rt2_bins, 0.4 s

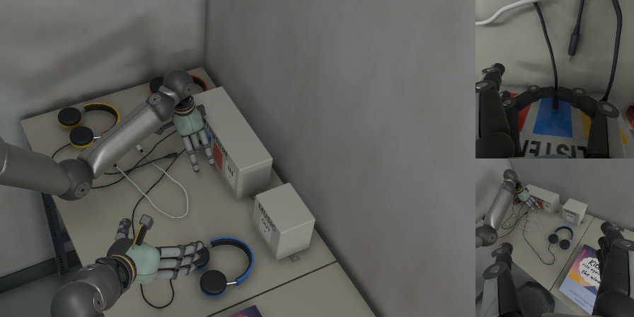R 467 19 1259, 44 72 -54, 84 -54 -2, 126, tips 0 -75 145, 23 74 147, 0 74 147, -23 74 147. L 576 572 896, 17 -3 -98, -30 95 -8, 0, tips 0 11 130, 23 -78 145, 0 -6 131, -23 -78 145. Base. Camera 458 -733 2374, 12 64 -76, 99 -11 6

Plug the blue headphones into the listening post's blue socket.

0 128 128 128 128 128 128 0 128 128 128 128 128 128 128 128 128 128 128 128 134 130 129 130 121 126 255 128 128 128 128 128 128 128 128 128 128 128 128 128 128 128
